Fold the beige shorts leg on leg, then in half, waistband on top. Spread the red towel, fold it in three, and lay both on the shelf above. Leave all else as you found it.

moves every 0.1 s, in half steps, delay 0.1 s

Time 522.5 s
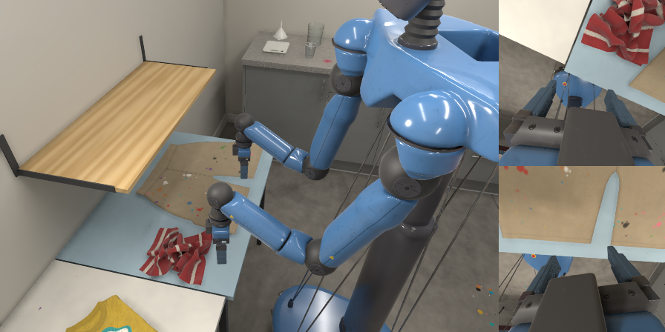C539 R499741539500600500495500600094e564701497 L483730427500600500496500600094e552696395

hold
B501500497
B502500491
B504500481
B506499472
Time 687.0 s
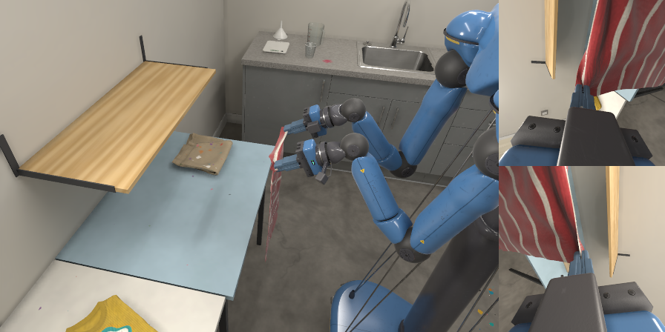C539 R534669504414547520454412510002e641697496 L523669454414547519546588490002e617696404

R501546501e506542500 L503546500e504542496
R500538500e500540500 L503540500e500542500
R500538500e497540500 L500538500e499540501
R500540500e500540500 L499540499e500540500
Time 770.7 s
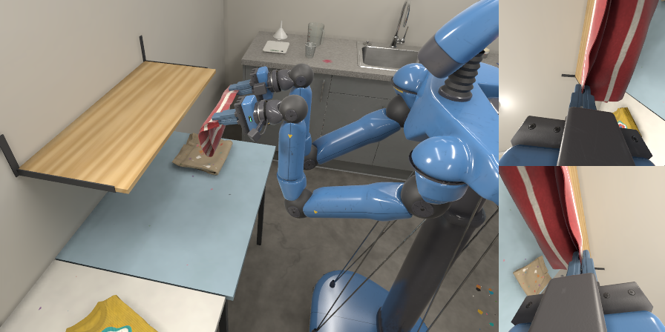C539 R486635513406531516470405507006e556696505 L476635468408530526530595494004e543696446

B528500500
B529500500
B530500500
B531500500
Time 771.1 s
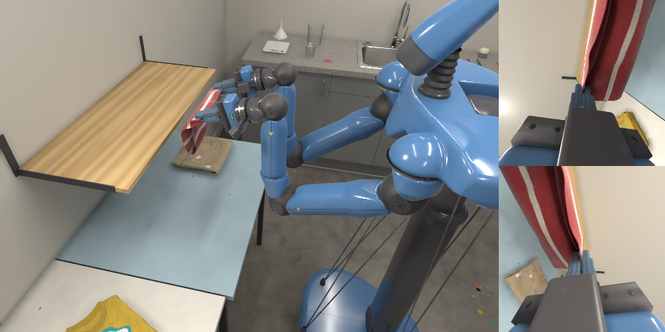C539 R473635516406531515470405507006e544696508 L463636471408531526530595494004e531696448

B531500500
B529500500
B526500500
B524500499
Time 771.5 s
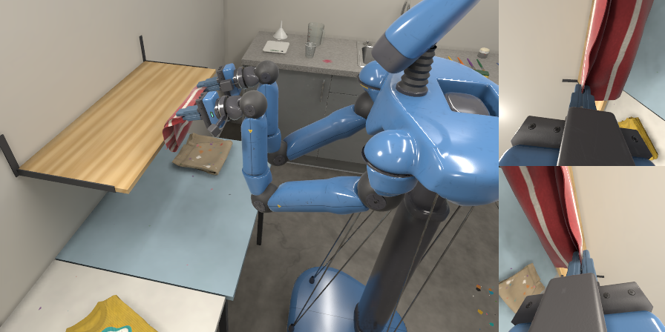C539 R459636519406531515470405507006e530696510 L449636474408531526530595494004e518696451

B520500499
B516500500
B511500501
B506500500
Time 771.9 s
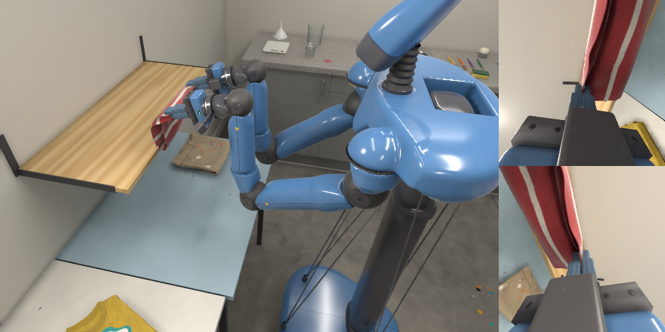C539 R451636521406531516470405507006e521696513 L441636476408531526530595494004e509696453

hold
hold
hold
hold
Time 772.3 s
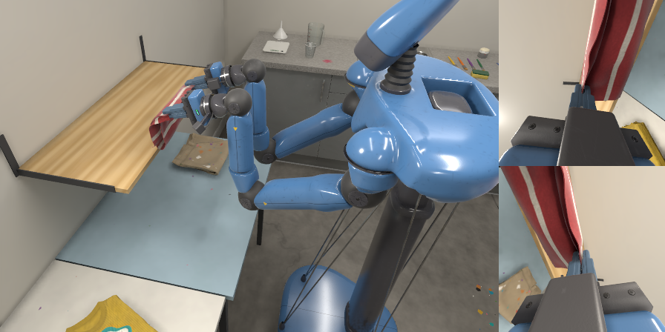C539 R451635521406531516470405507006e520696513 L441636476408531526530595494004e507696454

hold
hold
hold
hold
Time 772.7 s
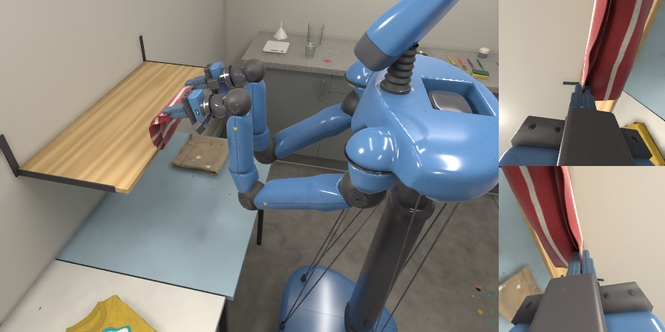C539 R450636521406531516470405507006e520696513 L441636476408531526530595494004e507696454

hold
hold
hold
hold
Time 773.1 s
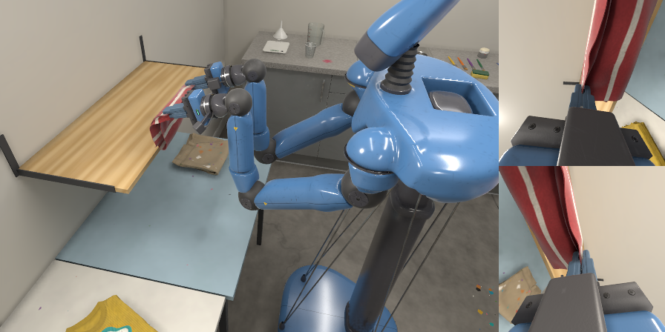C539 R451635521406531516470405507006e520696513 L441636476408531526530595494004e507696454

hold
hold
hold
hold
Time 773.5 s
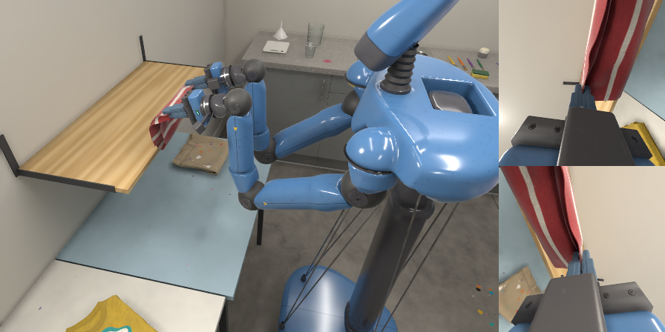C539 R451636521406531516470405507006e520696513 L441636476408531526530595494004e507696454

hold
hold
hold
hold
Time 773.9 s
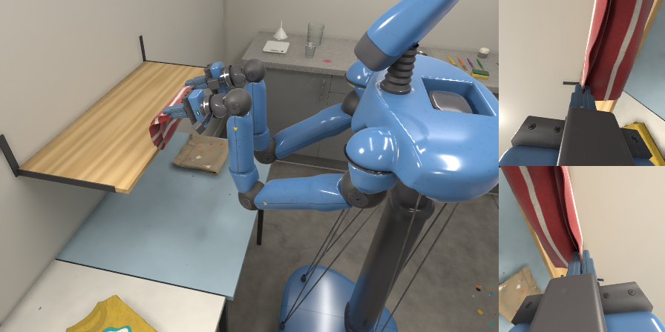C539 R451636521406531516470405507006e520696513 L441636476408531526530595494004e507696454

R490498502 L490498502
R476496505 L476496505
R461494510 L461494510499500499500
R451494511500500497500 L451494511500500497500
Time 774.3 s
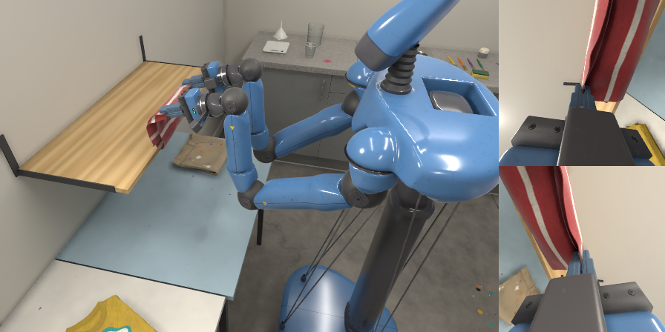C539 R447635522406531516470405507006e519695513 L437635477408531526530595493004e506696453

R447494513 L447494510
R448494511 L447494510
R449494510499500499500 L448494511499500499500
R448494511 L448494511
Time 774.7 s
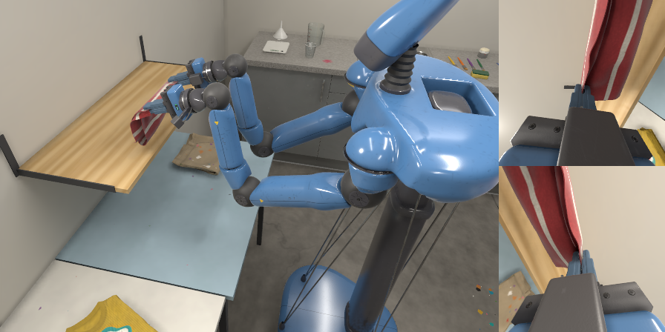C539 R435634524407533515468406507006e517691516 L425634480409532526532595493004e503691452

R448494511 L448494511
R448498511 L449496513500500497500
R448498511500500497500 L448498511
R448498511 L448500511
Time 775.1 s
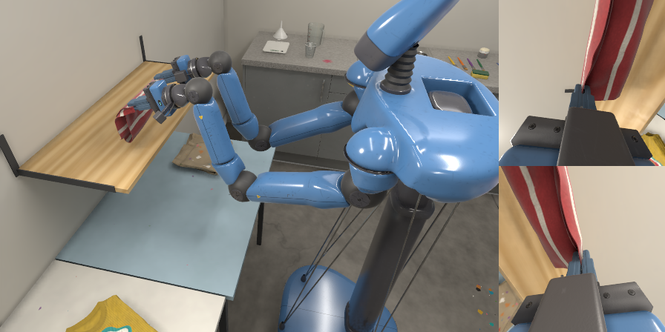C539 R423633527407534515467406507006e514685518 L413633482410534526534594493004e499685451

R448498511 L448498511499500499500
R447500513499500499500 L448500511500500497500
R447500513498500496500 L448500511500500497500
R447500513 L445500511500500497500
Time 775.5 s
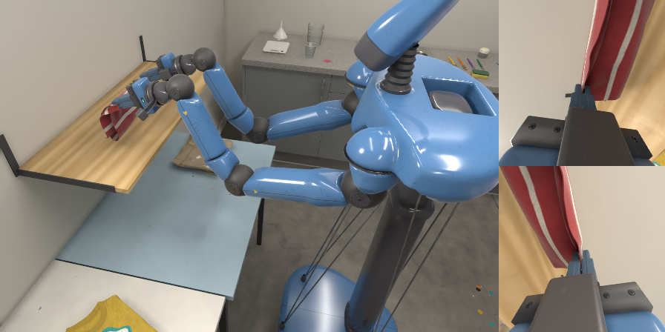C539 R411633530408536515465407508006e512678520 L401634485410536525535593492004e496678451

R447500513500500497500 L445500511500500497500
R448500511500500497500 L448500511498500496500
R448500511500500497500 L448500511
R448502511500500497500 L448502511500500497500
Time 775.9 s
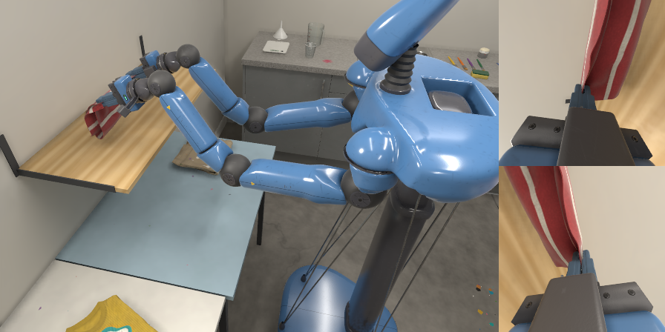C539 R398634532409539515462408508006e509668522 L388634488411539525538592492004e493668450

R451504511498500496500 L451504511498500496500
R455508510498500496500 L455506510498500496500
R459520508498500496500 L461520510500500494500
R470534505498500493500 L471534508500500494500
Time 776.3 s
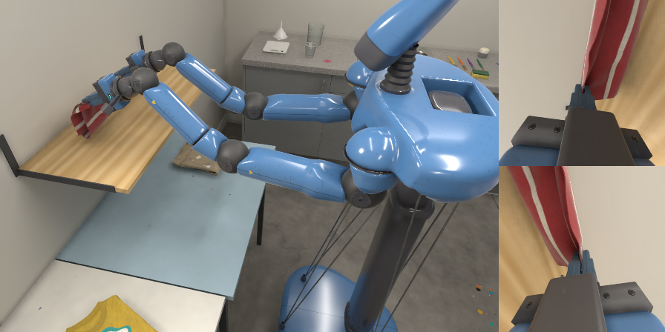C539 R387636535410542515459409509006e508655523 L377636490413542525541591491004e491655450

R497540500498500493500 L496540502498500493500
R524540495498500493500 L524542495497500492500
R539542490498498490500 L541542492497500492500
R545542490498498490500 L545542490498500490500
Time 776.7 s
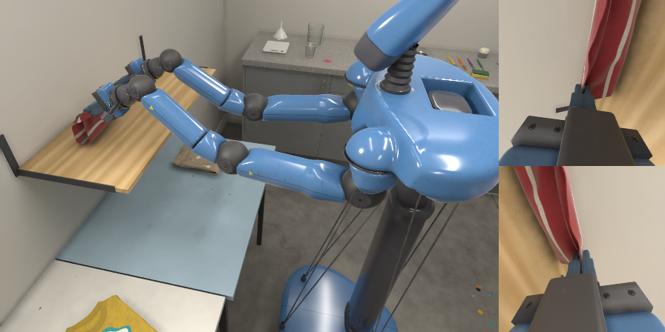C539 R388645535413547514454412510006e508656524 L378645490415548524547588490004e491656449

R545542490498500490500 L545542490498500490500
R541542489498500490500 L542542490498500490500
R539542490498500490500 L541542492498500490500
R539542490497500489500 L539542493497500489500
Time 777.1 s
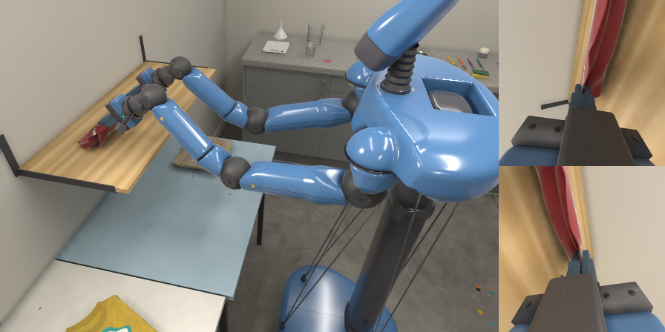C539 R397655533417554513447416511006e510670523 L387655488419554523553584489004e493670449

R541540492497500489500 L541540492497500489500
R542538490497500489500 L542538490497500489500
R544536489498500490500 L545536490498500490500
R544532489498500490500 L544532489498500490500
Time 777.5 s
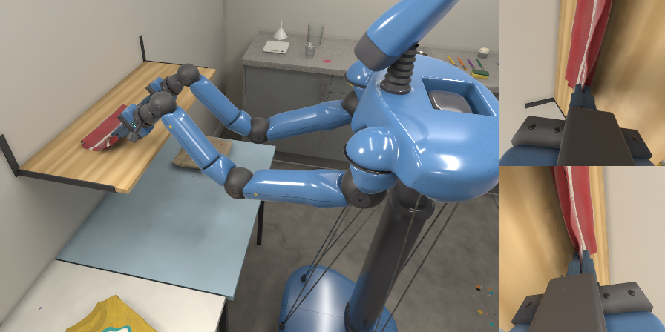C539 R407664531421561512441421513006e512680522 L397664486424561522559579487004e496680449

R538526492 L537524490498500493500
R527516495498500496500 L527516495498500496500
R514508497 L514508497
hold
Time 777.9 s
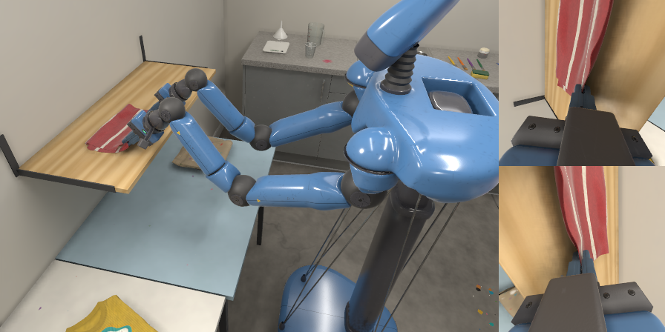C539 R414669529424564511437423514006e515687521 L404669484426564522563577486004e499687448

hold
hold
R499494501501500499503 L499496501500500500505
R496492502501500499510 L496492502500500500513
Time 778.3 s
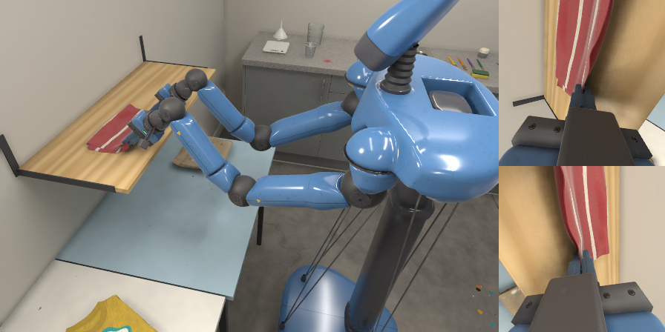C539 R414669529424564511437424514006e515687521 L404669484427564522563576486004e499687448

R496492502 L496492502
R496494502500500500519 L496494502500500500514
R494492503 L496492502
R496492502499500501515 L494492500500500500508
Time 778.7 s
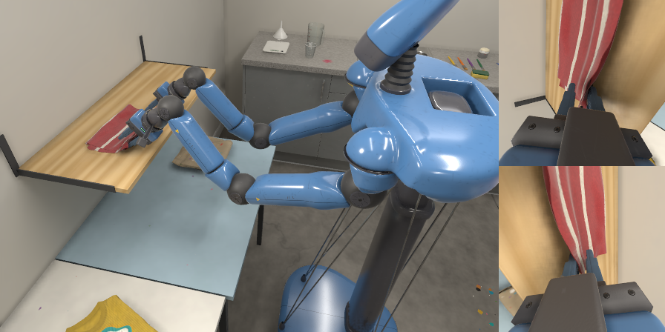C539 R413667529425565511437424514025e514685521 L403667485427564522563576486026e498685449

R496492502 L494492500
R494492500 L496492502
hold
hold
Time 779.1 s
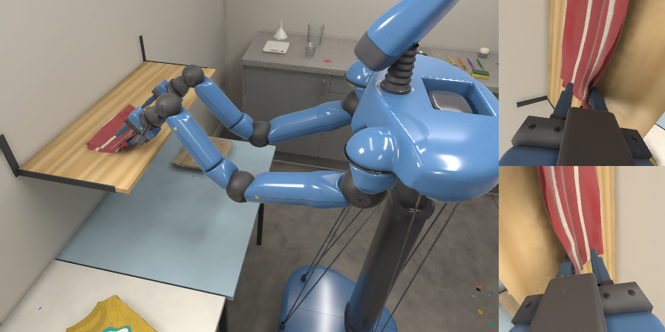C539 R411666530424564511437424514034e514683522 L401666485427564522563576486034e497683449

hold
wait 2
R510498498 L510500498
R521498495501500501503 L521498495501500501503
R532498492 L532496492500500503500
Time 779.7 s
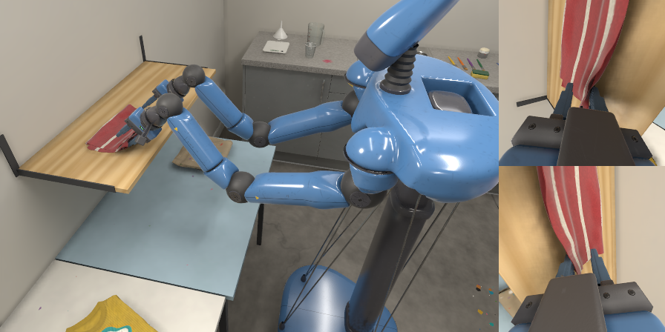C539 R413665529424564511437423514034e514684522 L403666485427564522563576486034e498684449

R539496490500500503500 L539496490500500503500
R544496492502502504500 L542496490500500503500
R542496493502502504500 L541494492502500504500
R541494492502500504500 L541494492502500504500
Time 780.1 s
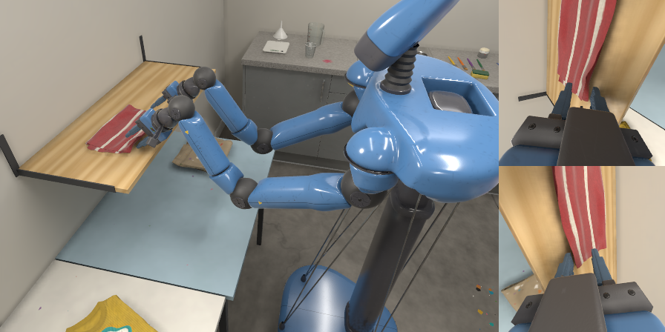C539 R421665527422562512440421514037e517690520 L411665483425562522561578487037e501690449

R541492489502498504500 L541494492502500504500
R541490489502500504500 L541490492500500506500
R541490492502500504503 L541490492500500506503
R541490492502500504500 L542490490
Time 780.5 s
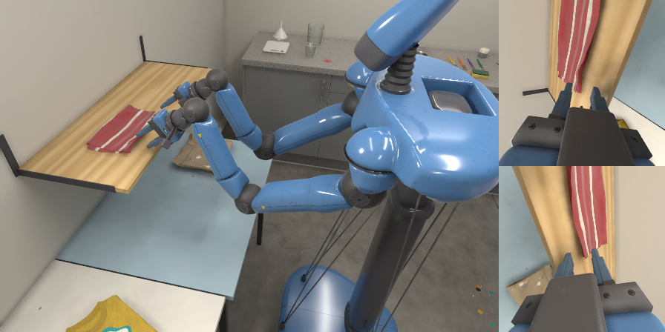C539 R430663525420559513442419512037e520696519 L420663481422559523557581487037e504696449

R539490490499500504500 L539488490502500504500
R539488490499500504500 L539486490502500504500
R539486490502500504500 L541488492500500503500
R539484490502500504500 L541486492500500506500
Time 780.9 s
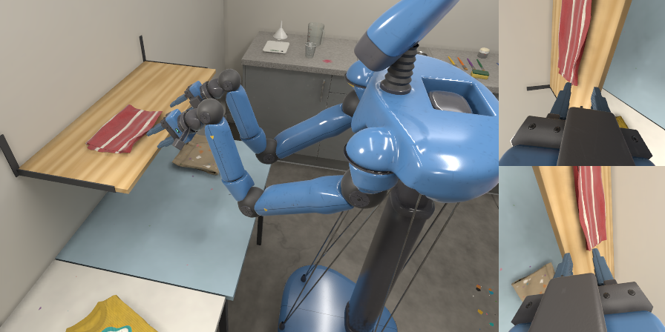C539 R439661523418556513445417512040e522700517 L429661479421556523555583488040e507699449

R538486492502500504500 L538486492500500506500
R532488495 L531488493
R523492497501500501500 L521490495501500501500
R511494497 L510494498
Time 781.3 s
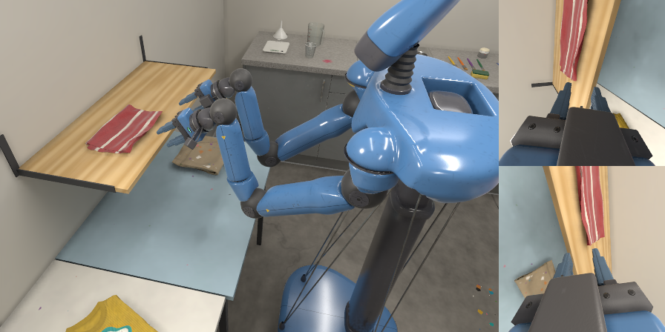C539 R447658522416553513448415511040e523702516 L437658477419553523552584488040e509702450

hold
hold
hold
R500500500
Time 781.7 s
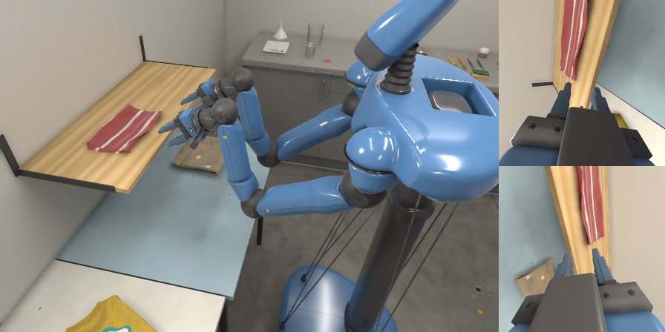C539 R448658521416553513448415511040e523702515 L438658477419553524552585489040e509702450

B500495500
B501486500
B502475500
B503466500
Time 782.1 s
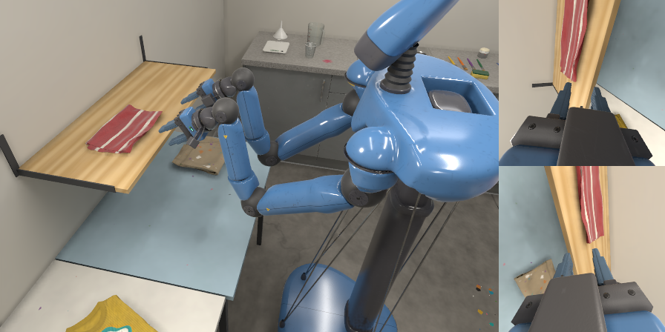C539 R448657524416553514448415511040e524702518 L438658479419553524552585489040e509702453

B504458499
B505451499
B506445500
B506440500
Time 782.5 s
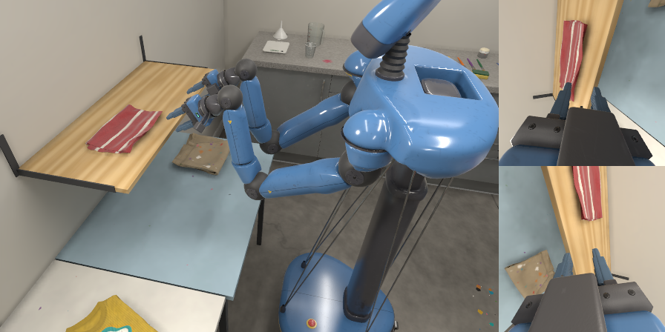C539 R451658545416553514448415511040e526702536 L441658501419553524552585489040e512702471

B506437499
B506435499
L503498503 B507434500
B507435500
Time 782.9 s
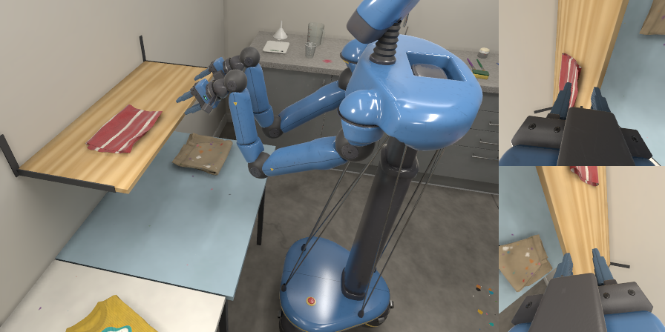C539 R454658574416553514448415511040e530702564 L444658530419553524552585488040e515702499

B506438499
B505442499
B505447500
B505453500
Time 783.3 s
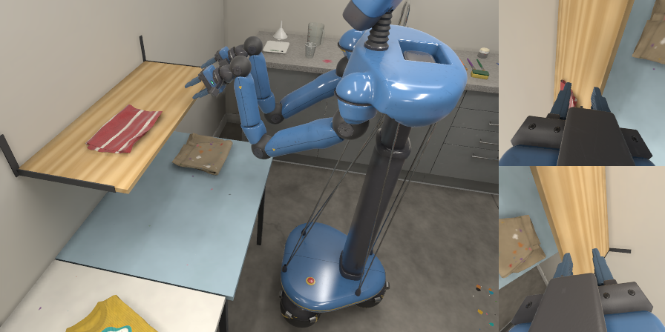C539 R458658602416553514448415512040e533702592 L448658558419553524552585488040e518702527

B504461500
B503470499
B502479500
B501489500
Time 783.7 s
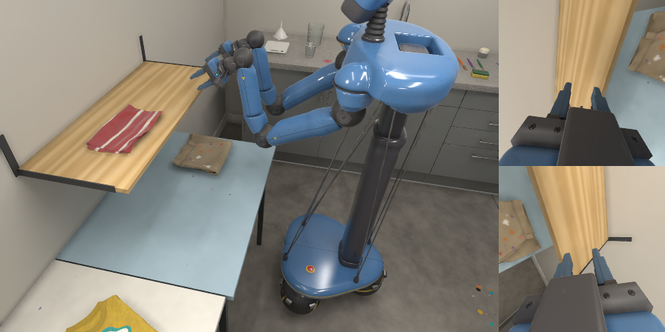C539 R460658619416553514448415512040e535702610 L450658574419553524552585488040e521702545

hold
hold
R500498494
hold
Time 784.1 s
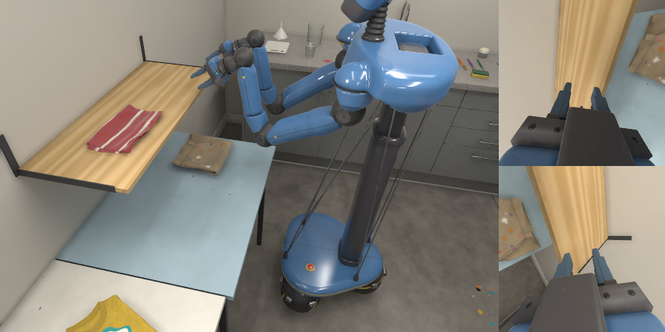C539 R460658619416553514448415511040e536702613 L450658574419553524552585488040e521702548

hold
hold
hold
hold
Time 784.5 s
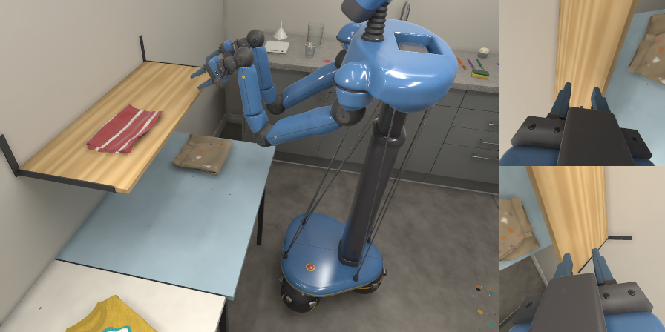C539 R460658620417553514448415512040e536702613 L450658575419553524552585488040e521702548

hold
R521508495 L521508495501500501500
R541518495500500503500 L542518496500500503500
R552532494500500506500 L554532496499500504500
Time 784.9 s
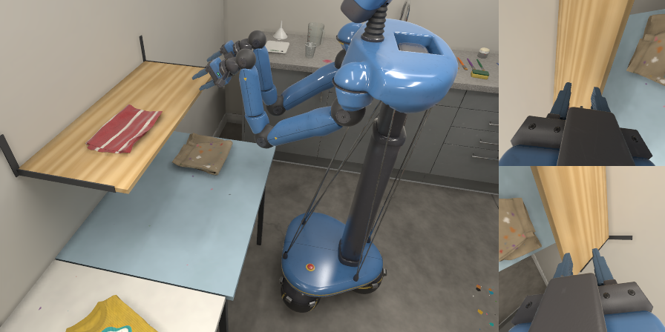C539 R463659619416553514448415511040e537703613 L453659574418552524551585489040e522703548

R552546494502500504503 L554546496500498503503
R538564495499500499500 L540566499
R523580497498500493504 L523580502500500494504
R511592500500500492500 L514590505498500490500
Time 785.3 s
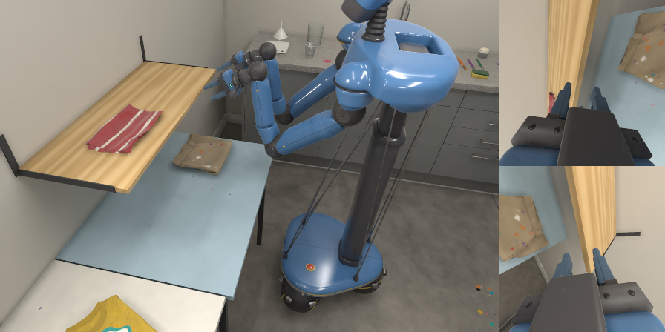C539 R473671618416552513449415512044e546714612 L463671574418551524550586489040e532715546

R508596500498500490504 L510596507497500489506
R510596501497500486500 L510598507495500487500
R510594501495500482506 L510596507497500483506
R507594501495500479500 L509594505497500477500
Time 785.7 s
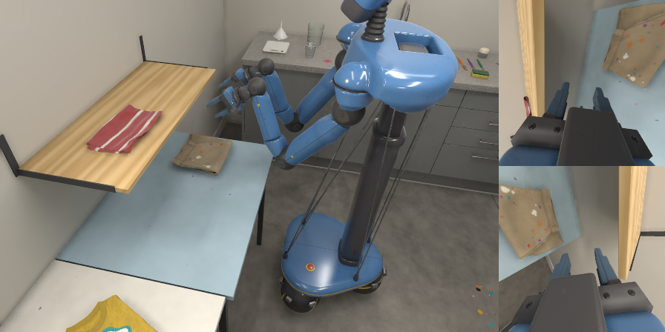C539 R475692618421560513441420513053e560726613 L465693575423560522558580487053e544725540

R507596501495500476505 L509594505494500475505
R507594501494500475500 L506594505494500475500
R506592500494500472504 L507592507495500473504
R507588501494500472500 L509586505494500472500
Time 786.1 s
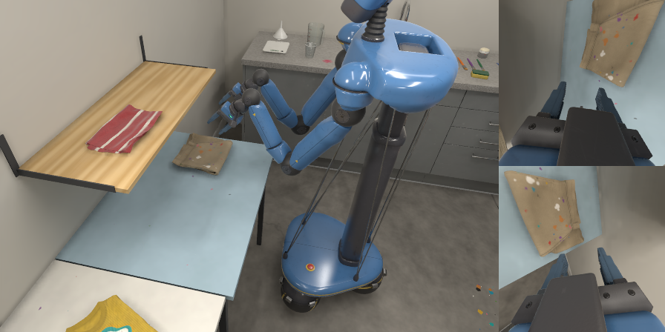C539 R476714618433574510428433516063e567730615 L467714577436574520572567484063e549729536

R507582501494500472503 L509582503494502472503
R506576503495500470500 L506576503495500470500
R504574501493500469504 L504574504493500469504
R504574501492500471500 L504574504492500471500
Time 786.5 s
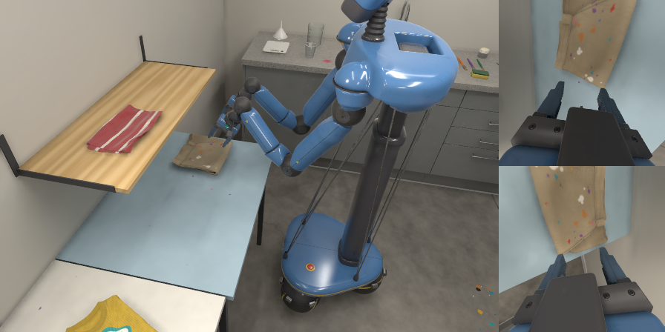C539 R478732618452587506415452519070e568731616 L468732578454587516585549481070e550730535

R504574501492500471500 L506574503492500471500
R504576501493500469500 L506576503493500469500
R503576500494500472500 L504576501495500470500
R501564499495500476500 L503564503497500477500
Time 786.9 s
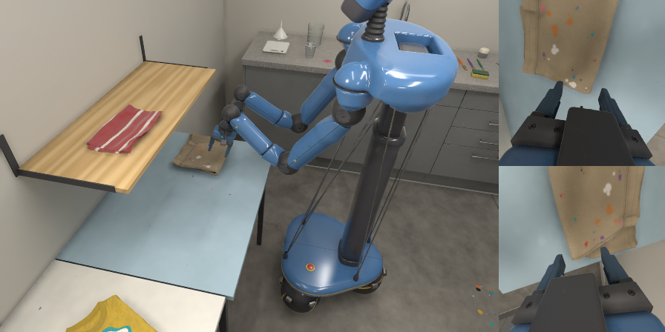C539 R478749619474596501406474521069e565729617 L469749578476596511594526479070e546728536

R501544499497500483500 L503546503497500483500
R503522500 L503522500
hold
R503498500500500500500
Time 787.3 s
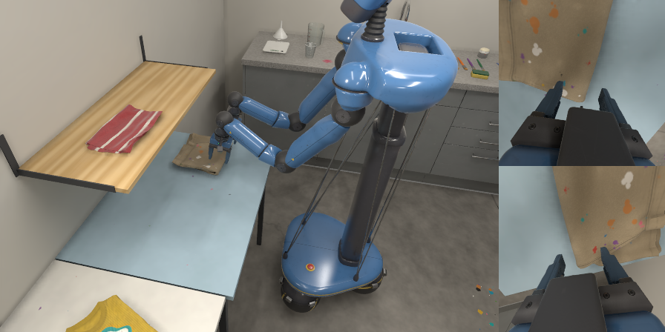C539 R478758618484599499404484522069e563728618 L470758579486599509596516479070e544726536

hold
R500502500500500500497 L500502500500500500497
R500508500499500499497 L500508500500500497497
R504514498498500496494 L501514499498500496500
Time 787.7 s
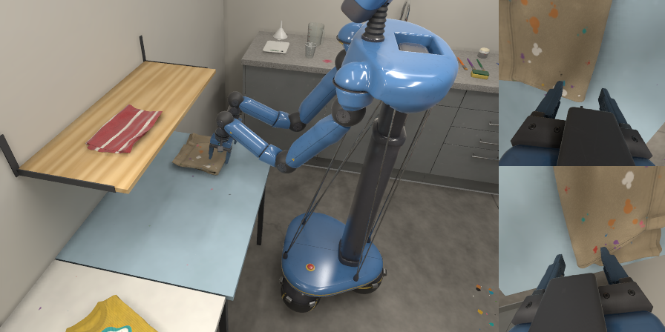C539 R479758618484599498404484522069e563728618 L470758579486599509596515479070e544727536

R507520498500500494500 L503522500498500496500
R507528498498500493496 L503528500498500493491
R506532500498500493500 L504530498498500493500
R503530500500500494500 L503530500500500494500
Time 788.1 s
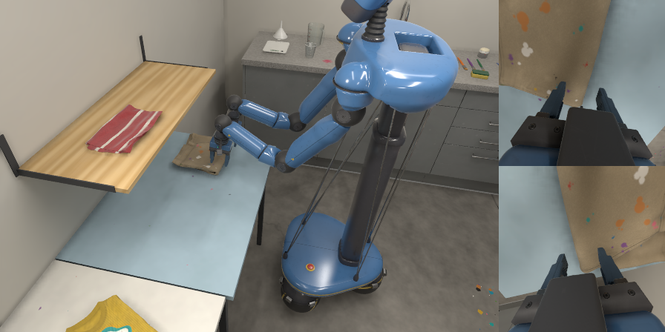C539 R480764618489599497403489522059e563728618 L470764579491599507597511479060e543726536

R501530499498500496500 L503532500498500496500
R501530499 L500530500
R501524501 L500524500
R501518501 L500516500501500499500
